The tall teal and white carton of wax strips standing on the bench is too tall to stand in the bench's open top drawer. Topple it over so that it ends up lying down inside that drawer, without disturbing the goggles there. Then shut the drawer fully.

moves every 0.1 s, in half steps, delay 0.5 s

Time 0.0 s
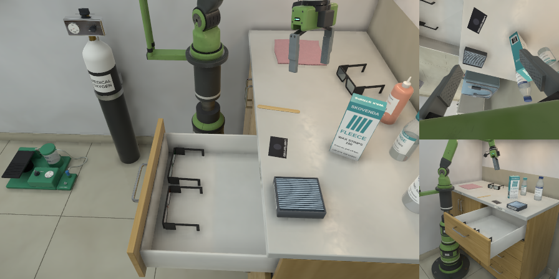C546 R568614424505595469586512550104

hold
R504502498500496497500
R508508497500488492500
R517514494495480485500
R522518491491476478500
R527520490488474475500
R528522488488474475500
R529522489488474475500
R529522489487472476500
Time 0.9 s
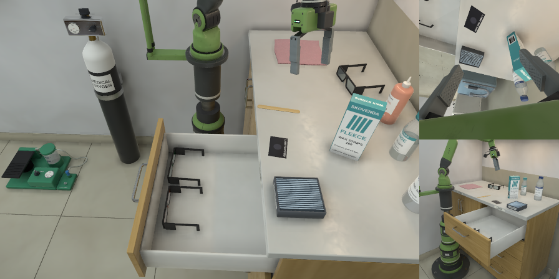C546 R569615424508595469584510553104

R528522488487472476500
R528522488485472478500
R527522490485476480500
R524520492486478483500
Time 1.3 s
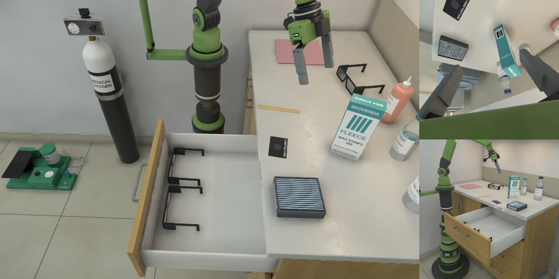C546 R575620421531589466573500568104

R520516494487482488500
R515512493488486489500
R511508494493492493500
hold
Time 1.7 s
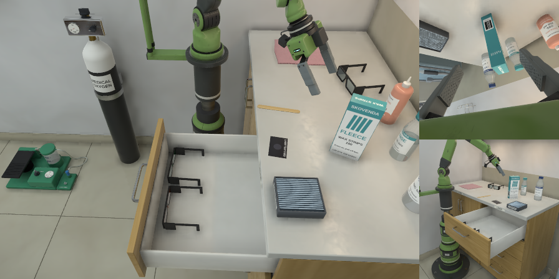C546 R580624419551579466558497581104

hold
R503504500
R520522491
R538544481500502500500
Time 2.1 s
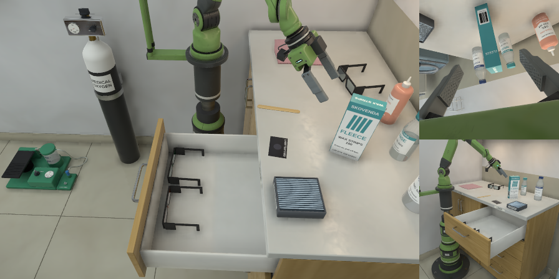C546 R584628417561571466549499587104

R555562472500504500500
R562568468
R560564469
R552556472
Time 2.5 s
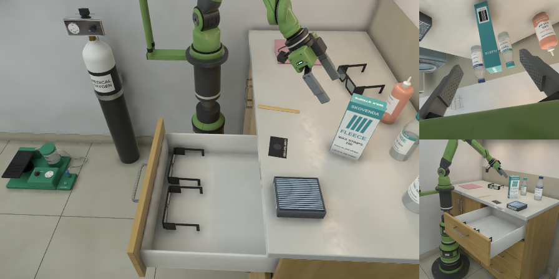C546 R585628417562571466548500588104

R541544475499502499500
R531534482
R518520490
hold
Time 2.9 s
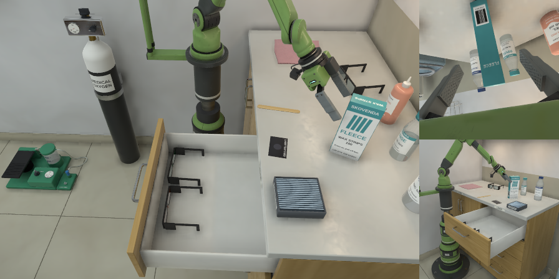C546 R594639412561571465550500587104

hold
hold
hold
R500500500500500500460
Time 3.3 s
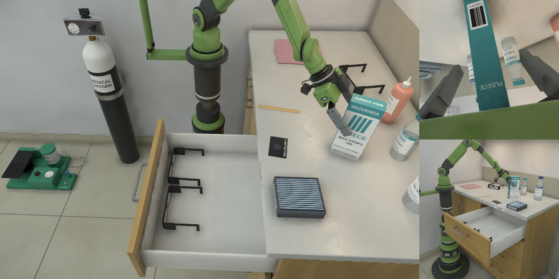C546 R603649407561571464550500586104

R500500500500500500460
R500500500500500500460
R500500500500500500460
R500500500500500500460
R500500500500500500460
R500500500500500500473
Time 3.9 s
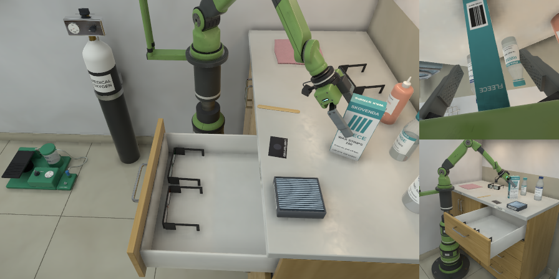C546 R604650407561570464550500586101

hold
hold
hold
R500494500
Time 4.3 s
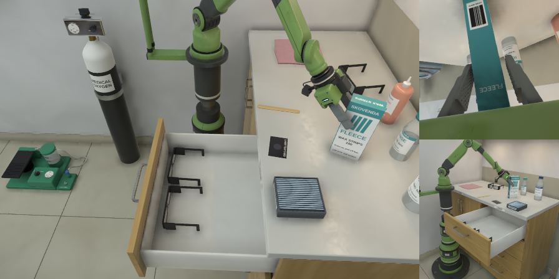C546 R604650407561570464550500586047

R499470499
R491440497497500500500
R463428492492498506500
R430434486486496514500
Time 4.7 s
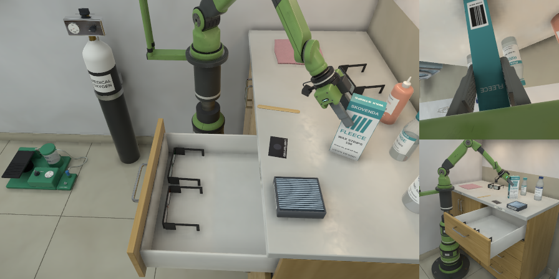C546 R604650407561570464550500586038

R401460479478494526500
R385488476471492536500
R376504473464490546500
R372510472457486550500
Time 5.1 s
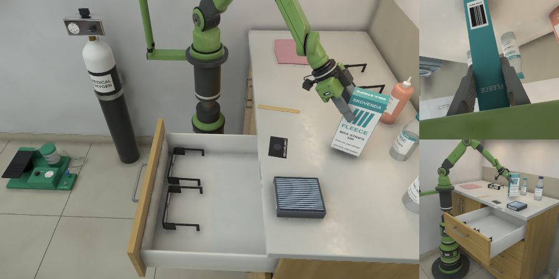C546 R602642407561570464550501586038

R375508471453480552500
R379506473453478549500
R400504477460478539500
R425504483469480529500
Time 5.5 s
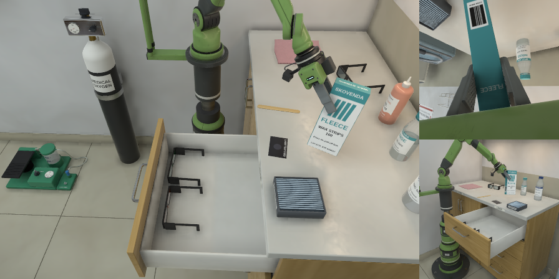C546 R582636403549575454544525587038

R439504486476480522500
R439504486478480520500
R422510483474474527500
R405520481468466536500
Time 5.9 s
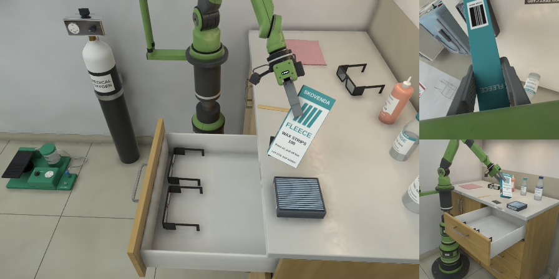C546 R561637398532572438522558578038

R398538482468460539500
R404552485473460540500
R416570486477462539500
R429584487478464537500
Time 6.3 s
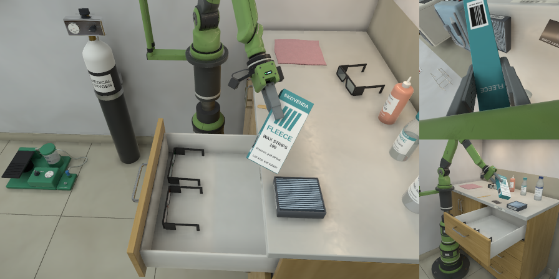C546 R546637394530563428497575566038

R443598490480468536500
R455602492482474533500
R469606495485480530500
R479602496486484526500
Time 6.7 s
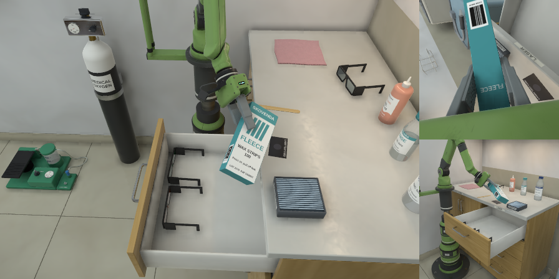C546 R526646391534556425460581543038

R487590499489490520500
R490568499492494514500
R496538502
R499514501499498504500
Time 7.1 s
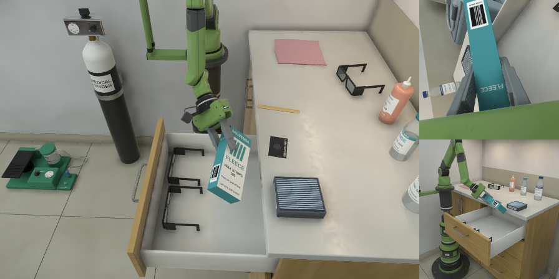C546 R515665389537555425435573521038

hold
hold
hold
R516522498
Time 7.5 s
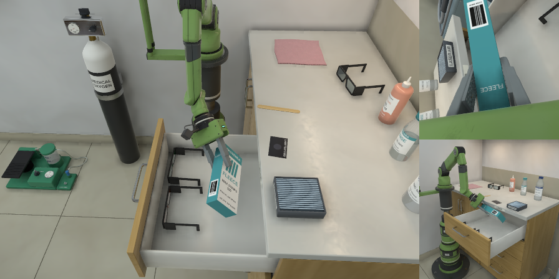C546 R513682388535554424425565511038

R531550497499500499500
R547574498
R552582497
R554582499
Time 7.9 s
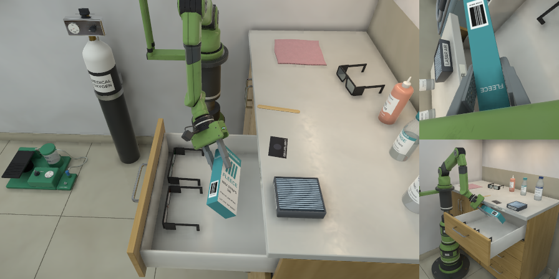C546 R513683389535554424424564511038

R548576499
R538562501
R531550499
R523536500
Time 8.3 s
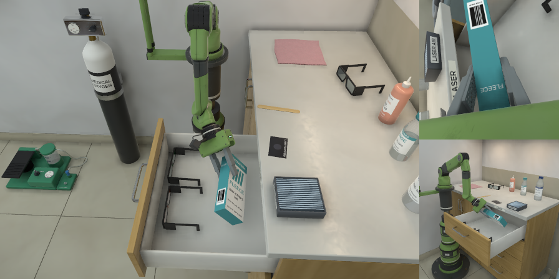C546 R519694388535554423424564510038

R517526500
R511514500
hold
hold
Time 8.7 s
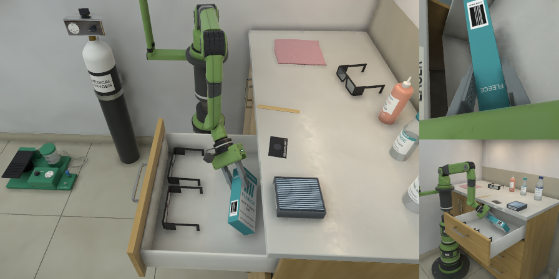C546 R528708388535554423424564510038

hold
R499500501500500500540
R499500501500500500540
R500500500500500500540
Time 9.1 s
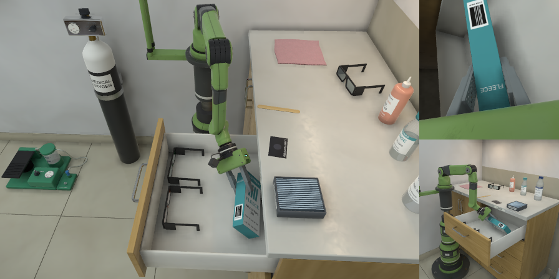C546 R531713387535554424424564511038

R500502500500500500540
R500502500500500500540
R500500500500500500530
hold
hold
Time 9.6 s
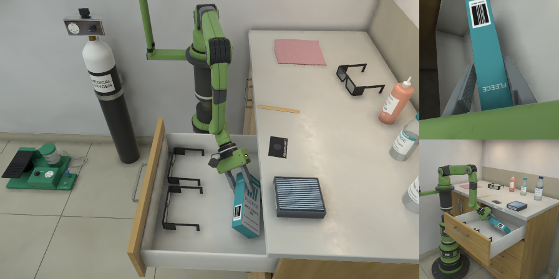C546 R531713388535554424424564511053

R490500502
R472500503
R455498507
R448494508
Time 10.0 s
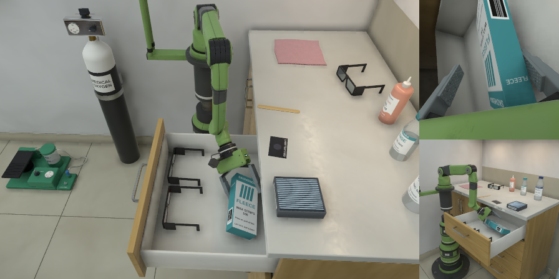C546 R531713387535554424424564511104

R446476507
R448450505
R453420505
R459400505
